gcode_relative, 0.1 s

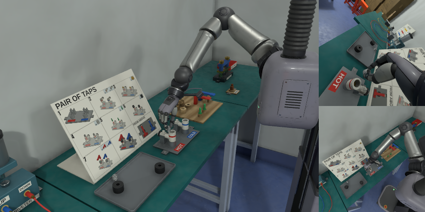R 434 -35 109, 2 2 -100, 48 87 3, 5, tips 13 26 105, 13 51 106, 6 37 55, -8 35 49. Base. Camera 228 861 639, 23 -87 -43, -97 -25 -3

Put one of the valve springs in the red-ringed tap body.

G91 G1 X-1.8 Y-4.8 Z-3.6 A0.0 B0.0 C0.0 S0.0
